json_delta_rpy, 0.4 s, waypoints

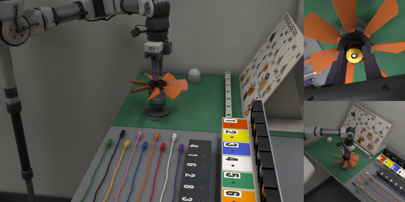R 723 22 957, -1 0 -100, 18 98 0, 27. Base. Camera 909 -1207 1437, -15 90 -42, 99 16 -1

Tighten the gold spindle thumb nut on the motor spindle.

{"arm": {"position": {"x": -0.4, "y": -0.6, "z": 0.0}, "rotation": {"roll": -0.4, "pitch": -0.3, "yaw": -24.9}, "grip": 0.00}, "base": {"forward": 0.0, "left": -0.1, "turn_left": 0.0}}
